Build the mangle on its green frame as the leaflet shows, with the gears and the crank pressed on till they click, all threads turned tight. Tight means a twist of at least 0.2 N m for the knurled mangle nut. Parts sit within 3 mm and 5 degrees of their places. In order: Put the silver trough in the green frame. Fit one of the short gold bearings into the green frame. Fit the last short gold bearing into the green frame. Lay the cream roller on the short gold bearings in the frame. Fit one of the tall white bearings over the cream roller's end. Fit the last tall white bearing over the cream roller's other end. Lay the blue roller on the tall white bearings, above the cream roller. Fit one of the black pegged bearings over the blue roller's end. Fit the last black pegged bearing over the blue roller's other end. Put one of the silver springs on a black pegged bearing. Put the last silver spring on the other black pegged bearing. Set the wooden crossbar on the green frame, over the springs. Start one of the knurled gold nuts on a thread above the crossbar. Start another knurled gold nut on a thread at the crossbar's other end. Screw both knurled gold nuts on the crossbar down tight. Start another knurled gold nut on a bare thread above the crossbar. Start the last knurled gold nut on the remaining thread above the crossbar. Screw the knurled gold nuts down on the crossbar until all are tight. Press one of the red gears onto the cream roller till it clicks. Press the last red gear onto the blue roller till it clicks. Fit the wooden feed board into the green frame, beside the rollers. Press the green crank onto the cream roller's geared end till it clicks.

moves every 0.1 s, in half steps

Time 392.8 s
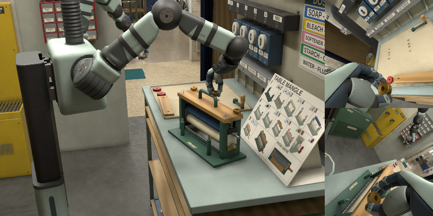C522 R542615570500600500450501586020t513522604i520554606m505556605r492534551e502542535 L473615703500600500436499423019t512477605i521445605m505447605r492465549e427517644

R508510500500498500500t501508498i499496499m500495498r500501499e507508487 L570512455502486499500t501496499m500501500r500499499
R508510500502496499500r500501498 L582512447501484497500r500500501
R506512500502496499500t500506499i500498500m500497499 L583514445501482497500m500501500
R506514500500496500500i500498499 L581516443502484499500e549524464
R509516501501494502500m500496499 L577516438502484499500e534516489
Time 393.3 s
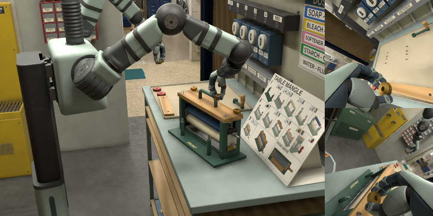C522 R545618570500600500447500585020t513522605i520553606m505555605r492535550e505545534 L491618691500600502447501415020t512478605i521445605m505446605r492465549e442523632

R509516503501494502500m500497499 L569514432501486497500t501494499r500500501e526512502
R511518503500494500500t500504499i500499500r500500501 L560514423501488497500e524512503
R511518503502496499500m500498499r500499501 L546514412500490500500t502495499e520514502
R509516501502496499500 L534512406500492500500i499504499e519514500
R509514501500496500500r500499501 L526512402t501496499e521514502
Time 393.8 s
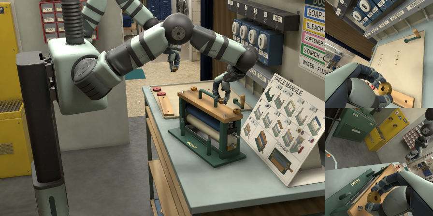C522 R549622571499600501443499582020t513522605i521554606m505556605r492535550e509552532 L509622669500600503458503409020t513478605i521445606m505446605r492465550e448526632

R507512502500496500500m500497499 L522512401499496498500i499503499m500500499r500500501e528518502
R505512503500496500500t500505499i499498499m500496499 L521514406500496500500e534524500
R505510503500496500500t501506499i499497499 L522514407500496500500t500494499i499505499m500501500e539530496
R504508501r500501499 L517512421t501490498i499507498m500503499r500500499e536530495
R503506501502498499500t501508498m499496498 L511508440500498500500t501485496i499509497m500506498r500500498e528524489
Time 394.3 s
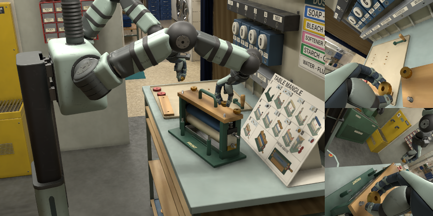C522 R551625571499600501440498580020t513522605i520553605m506555605r492534551e512557531 L515624644500600504461503408019t513478604i520445605m505446605r492465551e456532631

Rt500508498r500501498 L505504463i499509497
R498502501 Lt501488497i499507498m500504499r500500498
R498500501500500500500t500508498i499496499m500495499 L497502499t501491498i499506499m500502500r500499498
Rt500510498r500500499 Lt501493499i499504499m500501500
Ri499495499m500494498r500501498 Lt501495499m500501500
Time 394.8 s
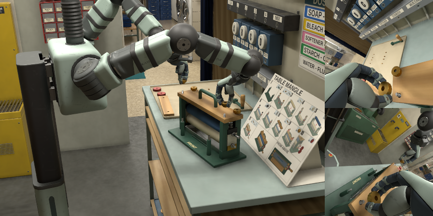C522 R551626572498600502439498580019t513523604i520553605m505555605r492535549e512558531 L516625639500600504461503408019t513478605i521445606m505447605r492464548e458534629

Lt501496499i499504499m500500499r500500501
Rt500508498i500496499m500496498 Lr500501502
Rt500506499i500498500m500497499 Lt501496499i499503499
Rt500505499i500499500r500499502 L497500503t501495499i499504499r500501502
Rt499504499m500498499r500499503 Lt501493499i499505499m500502500
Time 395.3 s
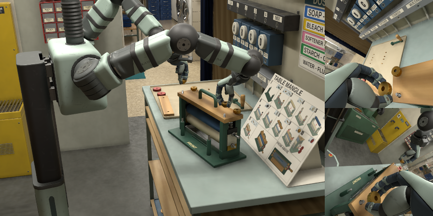C522 R551626571498600502440498580019t513522605i520554606m505555605r492536547e512558531 L516625639500600504461503408020t513478605i520445605m505446604r492465550e458534629

Rt499503499r500499503 Lt502490498i499507499m499503500r500500499
Rr500499503 Li499507498
R496504501t500502500m501498500 L497504499t501493498i499506498m500502499
R495512504498500501500i500499500r500499502 L496514499497498499500t501495499i499505499m500500499r500499499
R494522506496500501500t501505499i500499499m500497499 L494526500495498497500t500496499i499504499r500499500
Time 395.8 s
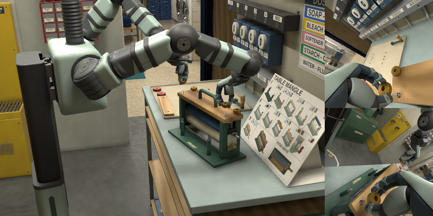C522 R551627572498600501439498580021t512521605i520553606m505556605r492534552e513559532 L516626639501600503462503408019t513478605i520445606m505447605r492465549e459534630

R495528506496500501500t501504499m500498499 L494532500497500497500r500500501
R497528503 L496530501
R497516499t500503499 L498520501t501495499
Rt500507499i499497500m500496499 Lt501493498i499505498m500501500
Rt500511497i499495499m500494498r500501498 L496500499t501492498i499506498
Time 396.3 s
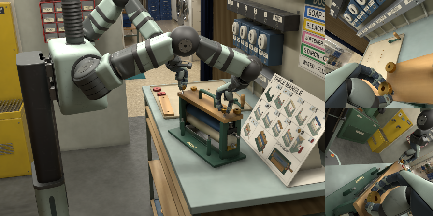C522 R551632572498600500439499580020t513522605i520554605m505556605r492534552e513560534 L516632639502600502462502408020t513478604i520445606m505446604r492465550e461537631

R496500501t501514497i499494499m499493498r500500498 Lt501491498m500502500r500500499
Rt501511497i499496498m500495498r500500498 Lt501488497i499508498m500504499r500499498
Rt500507498i499497499m500496498r500500498 Lt502486496i499509497m500505498
Rt500505499i499498500m500497499 Lt502487497
R497500503t500504499i500498500r500501499 Lt502488497i499509498m500503499
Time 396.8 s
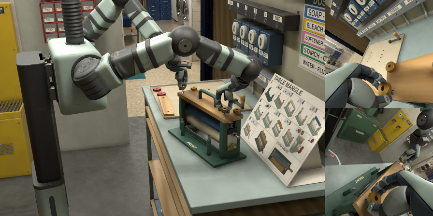C522 R551632572498600500439499580019t513523604i520553605m505555605r492534549e513560534 L515632639502600502462502408018t512477604i520445605m505447604r492464548e461537631

Rt500507498i500497499m500495498 Lt501490498i499507498m500502500r500500499
Rt500506499m500496499 Lt501491498
Rt500505499i500498499m500497499r500500501 Lt501493499i499506499m500501500
Rt500506499m500496499 Lt501494499i499505499
R497502499t501507499 L498502501t501496499i499504499m501500500r500500502
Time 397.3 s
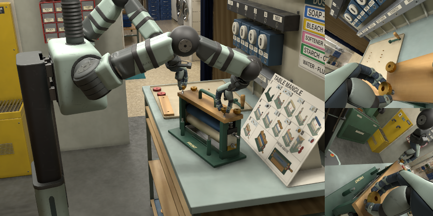C522 R551632573498600500439499580020t513522605i521553605m505555605r492535550e513561534 L515632639502600502462502408019t512478605i521445606m505447605r492464547e461536631

R497504499501500497500 L498502501501500502500r500501503
R497506499i499498500r500500499 L499504503501500504500
R496506499501500497500t500506499m500497499 L497504503503500503500t501496499i499503499r500501502e509510503
R496506499t500504499i499498500r500500501 L497506503r500501502e511512509
R496506501t500503499m500498499 L498508501501500502500t501495499i499504499m499500499e511512509
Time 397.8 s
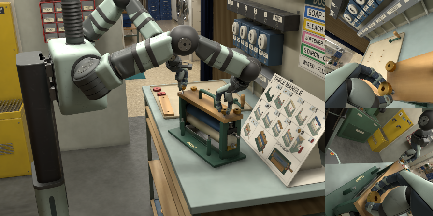C522 R551633572499600501439499580020t513522605i520554606m505556605r492535549e513560534 L515633640500600503462503408020t513478604i520445605m506446605r492465550e463538631

R496508501i500499499 L498508501t501494499m499501499e511510507
R498510501t500503499r500499502 L496510501t501492499i499505499r500499499
R498510501m500499500r500499502 L496510501t501490498i499507498m500503499r500499498
R496510501t500506499i500498500m500497499 L496512501t501490498
R496508499t500510498i499495499m500494498r500500499 L498510501t501492498r500500498
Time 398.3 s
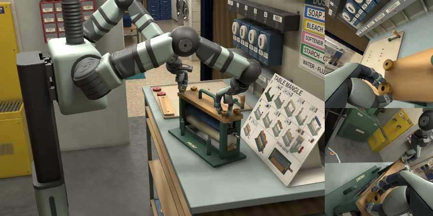C522 R551635572499600501439499580020t513522604i520554605m505556605r492534552e514561535 L515635640499600503462502408019t513477605i520445605m505447605r492465550e464540632

Rt501515496i499493498m499491497 Lt501493499i500505499m500501500r500499498
Rt501514496m499492497r500500498 Lt501494499
Rt501512497i499495499m500494498r500500498
Rt501510497i499497499m500495498r500500498 Lt501495499i499504499m501500500r500501501
R497502503500522500500t500508498r500501498 L498502501500524500500r500501502
R495502504501566502500t500507499i499498500m500496499 L499502503502566499500t501497499i499503499m500499500r500501503
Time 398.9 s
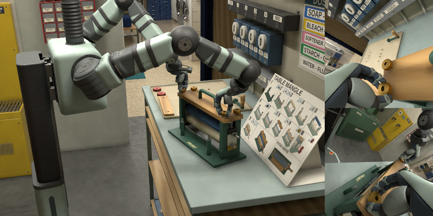C522 R551635572499600501444499583018t513523604i520553605m505555605r492534549e513559536 L516635640499600503456503410020t513478605i520445606m506446605r492465549e464539633

R495502504500598500500m500495499r500501499 L497502503502596499500
R497502503499608498500t501511497i500497499r500501499 L495502506499606498500t500497499r500501502
R497502503497608499500t502509498i500498499m500496499 L496502508499606498500t500494499i499505499m500502499
R497502503498608501500t502507499i500499500m500497499 L498502507500604500500t499490498i499508498m500505499r500500499e452488596
R497502503500604500500t502504499i499500500m500497499r500500501 L497502505500602500500t500484496i499511497m500507498e457496576
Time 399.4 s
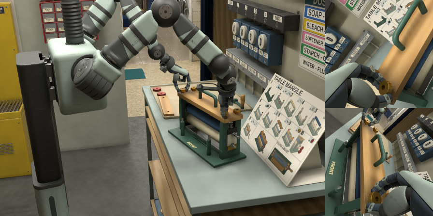C522 R551635573500600500535500594019t511522604i520552605m505555605r492536548e499539543 L516636640502600502402502482019t514477604i520444606m505447604r492466551e453533656

R496502501500602500500m500498499r500499502 L497500505502600499500t500484495i499512497m500506498r500500498
R497504503498602501500t502503500r500499503 L500502506500600500500t499489497i499510498m500504499r500500498
R497504505498604501500t502502500i500499500m500496499r500499503 L500502506500604500500t499493498i498508498m500502499
R497504503498608501500t502507499i500496499m500494498e453492571 L499504504500608500500t499496499i498507498m500501499r500499498
R498504501500610500500t502508498r500500499e475500539 L499504504500608500500t498498499i498507498m500500499
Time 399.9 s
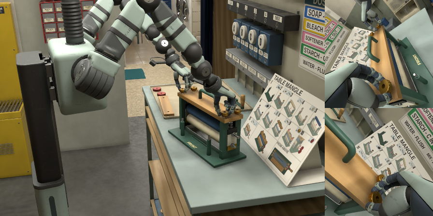C522 R551635573500600499597500525019t512523605i520553606m505557605r492535551e485532561 L516635640504600499428504569018t514475604i521442606m505447605r492465548e449540673

R498502501499610498500t501506498i500497499m500495498e497512530 L499504503500608500500t498499500i499507499r500499501
R499502503497610499500t501504499i500498500m500496499e511528536 L497504503503610501500r500500502
R499502503498610501500t500504499e524540538 L497504503503610501500t499497499i499511497
R499502503500610500500t500507498i499497499m499493498e537552532 L496506501503610501500t501495499i499509498m500503500
R497502503500598500500m499495499r500501499 L494506502503596501500t501497499i499508498m500502500
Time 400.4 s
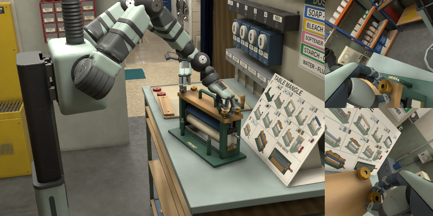C522 R552635573500600499573499432019t513523604i521553606m506556605r492535550e489539569 L517635640502600495520504598018t512474604i521441606m505445605r492465549e463553670

R495502504500558500500t500506499i499498499 L495504504503556503500t502497499i499508498m500503499
Rm500494499 L494504506m500502499
Rt501509498i499496499m500493497r500500499 L492504507501502502500
Rt500508498m500494498 L494504508t501493499i499509498m500504499r500500499
Rt500506499 Lt502490498i498510498m500506498
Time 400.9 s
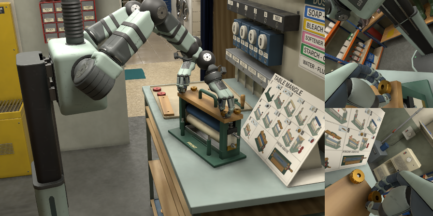C522 R552635573500600499553499415019t514524604i520554605m505557605r492536548e491543572 L517635639501600495543505590018t512475604i521442606m505446605r492465550e467557667

Rt499505499i500496499 Lt502489497i498511498r500499498
Rt499503499i500498499m500496499 Lt501493498i499507498m500504498r500500499
Rt500501500i500499500m500499500 Lt500499500i500502500m500501500r500500501
R495502504t500500499i499500500m500501500 Lt500501500i501500500m500499500
Rt500499500i499501500 Lt500502500i500499500
Lm500499500
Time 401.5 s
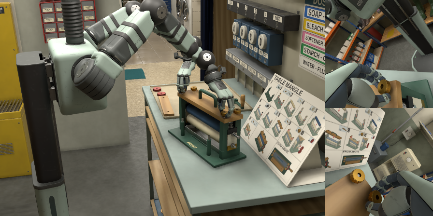C522 R552635573500600499553499415022t514523604i520556606m505559606r492536548e491543572 L517635640501600495543505590021t512475604i521439606m505443605r492465549e467557667

Rt500498500i500501499m500500499 Lt500502500i500500499
Rt500496500i500503500m500503500 Lt500504500i500498499m500497499
Rt500493500i500509500m500507500r500499503 Lt501508500i500495499m501493499r500501502
Rt499494500i500509500m500507500r500499505 Li499496499m501492499r500501504
Ri500506499m500504499 Lt501506501i499499500m501494500r500501504
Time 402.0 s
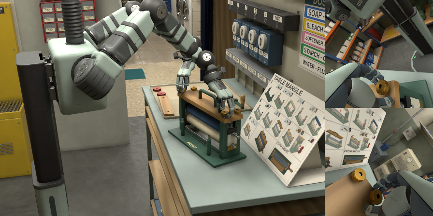C522 R551636574499600499554499416036t513517604i520565605m505566605r492534551e491543572 L517635641500600495543505590035t512482604i520435605m506435605r492466552e467557668

Ri500501500m500499500r500499504 Lm500498500r500501504
Ri500499500r500499503 Lt500502500i500502500m500501500
R499500498500486500500t500499500 L497502499500488500500m500502501
R499500498500446500500i500499500m500499500 L497502499500448500500
R497500497500410500500 L496500499500410500500
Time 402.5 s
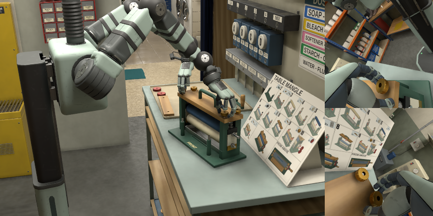C522 R552636574499600498574499433036t513515604i520564605m505564605r492533555e490541569 L517636640500600495519504598036t512485604i520436605m506436606r492466555e465555669

R495500497502394499500 L493498498500394500500
R495500497502390499500e505462415 L495498497500392500500
R499502496502392499500 L499500498500392500500
R501502496502392499500 L501500497500392500500
R501502496502392499500 L499500496500392500500
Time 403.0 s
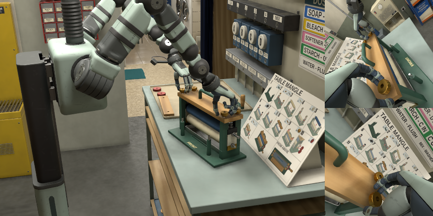C522 R551636574500600499597500526036t513515604i520564605m505564605r492533555e491531547 L516636640502600498427503569036t512485604i520436605m506436606r492466555e450541674

R501500496502390499500 L499498496499394498500
R501500496502390499500 L499500496499394498500e505464436
R501502496500390500500 L501500496500394500500e522480435
R501504497500392500500 L501502496500394500500e539500442
R500502500500394500500 L501500497500396500500e549508422
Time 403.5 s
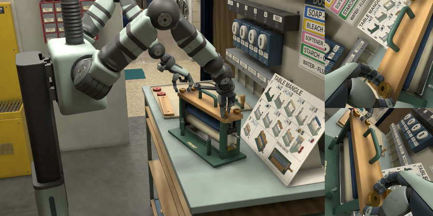C522 R552635573500600500540500592036t513515604i520564605m505564605r492533555e499539526 L516636640502600502401502487036t512485604i520436605m506436606r492466555e453534660

R499502498501394502500 L499500496500396500500
R497502497501392502500 L498502494500392500500
R496502495502392499500 L498502494500390500500
R497502499500402500500 L499504496500400500500
R498502501500440500500 L497504499500440500500
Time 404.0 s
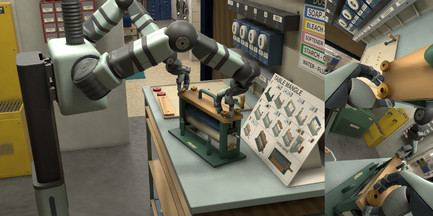C522 R552636573500600501446499584036t513515604i520564605m505564605r492533555e511556529 L516635639500600504453503412036t512485604i520436605m506436606r492466555e464540635

R496502501 L496504499500478500500
L494500500
hold
hold
R500502500498500501500
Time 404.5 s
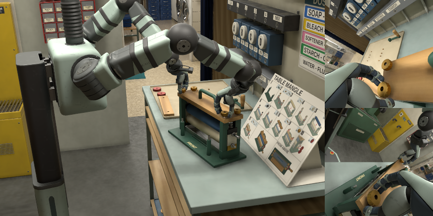C522 R552636573499600501439498579036t513515604i520564605m505564605r492533555e512558530 L516636639499600504462503407036t512485604i520436605m506436606r492466555e465541632

R501502502 L503504501
hold
L498502501
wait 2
Rt500502500i500498500m500498500 Lt500499500i500502500m500503499
Rt500505500i500495500m500495500 Lt500496500i500505500m500506499
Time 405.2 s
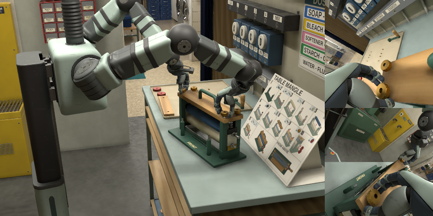C522 R552636573499600501439499579035t513516604i520563605m505563605r492533555e512559530 L517636639499600504462503407035t512485604i520437605m506438605r492466555e466542632

Rm500495500 Lm500505500
Rt500504500i500495500m500495500 Lt500496500i500505500m500504500
Rt500504500i500495500m500495500 Lt500496500i500504500m500504500
Ri500495500m500495500 Li500504500m500505500
Rt500504500i499500500m500495500 Lt500496500i500505500m500505500
Rt500501500i499499500m500499500 Lt500501500i500505500m500499500
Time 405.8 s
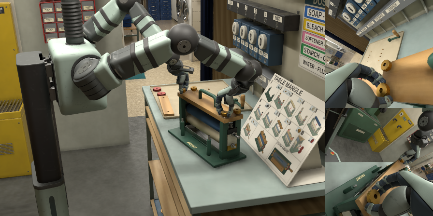C522 R552636573499600501439499579022t513521605i520557606m505555606r492533555e512559530 L516636639499600504462503407022t513480604i520445605m506444606r492466555e466542632

Rt500509498i499495499m500496498r500500499 Li500503500
Rt501516495i499490497m500493496r500500497 Lt501492498i499503499m499505498
Rt501514496i499492498 Lt501485497i499506498m499509498r500500498
Rt501514496i499491498m499492497 Lt501490498i499504498m500506498
R498500501500510500500r500500498 L498502501498510501500t501489497i499505498m500506498r500500497
R496500501500550500500r500500498 L498502501498550501500t501487497i499506498
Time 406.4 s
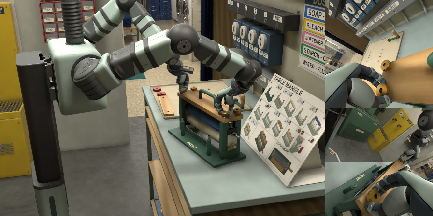C522 R552636573499600501441499581020t513523604i520556606m505555605r492533552e512558530 L517636639499600503460503409020t513479604i520446605m505445605r492466553e466541633

R496500501499590498500t501514496r500500498 L498500501500588500500t501486496i499507498m500507497r500500498
R496500501499606498500 L496500501499606498500t501485496r500500498e460470594
R496500501500608500500t502515495i498491497r500500498 L495500504499606498500t501486496r500500498
R498500501500606500500t503518494i498490497m501493497r500501498 L497500503500604500500t500485496m500508497r500500498e451490613
R496500501499604498500t503521493i498489497m500491497 L497500505502602499500t500482495i498508498m500509497r500500498e452490582
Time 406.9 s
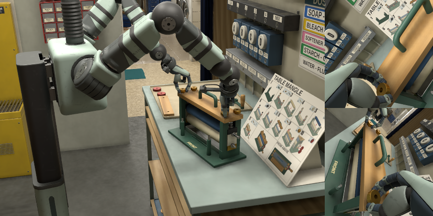C522 R552636573500600501528500596019t512523604i520555605m505553605r492534549e501541526 L516636639501600502403501475019t514478604i520447605m505446605r492466550e455535656

R496500501499604498500r500501499 L497500505501602497500t499480494i498509497m500510496r500499498e459502571
R496500501500604500500r500501499 L497500505500604500500
R497500503498604501500t505520493i498489496 L498500507500606500500t498481494
R497500503498606501500 L498500507500608500500r500499499
R497500503500608500500 L500502506500608500500
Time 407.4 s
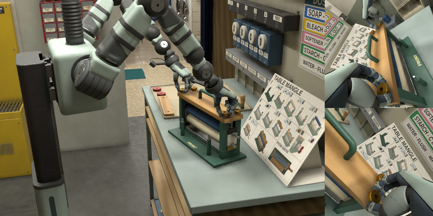C522 R551636572500600499595501531018t512524604i520555605m504554605r492535547e492531542 L516636638502600499424502565019t515477604i520447605m506445605r492465548e449540674

R499500503500610500500 L500502506500608500500
R499500503498610501500 L500502506502608499500
R499500503498610501500 L501502504502610499500
R499500503500610500500 L501502504502610499500t497482494r499499499
R498500501500606500500 L501502502502604499500
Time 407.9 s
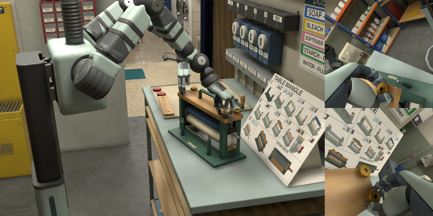C522 R551636572499600499577500436018t513523604i520555605m504553605r492535547e489538566 L516636639501600496514504599018t515476604i520446605m506445605r492464547e462551670

R499500503500570500500 L501502502503568501500
R499500503500528500500 L501500502501528502500
R498500501500506500500 Lt496483494m499512495
Rt503518494i498490497m501493497r500501499
Rt502511497i499493498m501496498 Lt497486495i499508497m499510496
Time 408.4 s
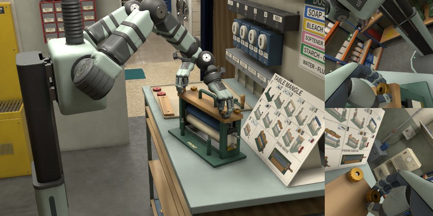C522 R551636572500600499553499415018t513523604i520555605m504553605r492535547e491543571 L516636639500600495544504590018t513476604i520446605m505444605r491464546e467556667

Rt501504499i499497499m500498499r500501500 Lt500495499i499503499m500504499
Rt499500500i500501500m499500500r500499501 Lt501500500i500499500m501500500
Rt500499500 Lt501501500m501499500
R498500501m500501500 Li500499500
R498500501t501500500i500501500 Lt500501500m500500499
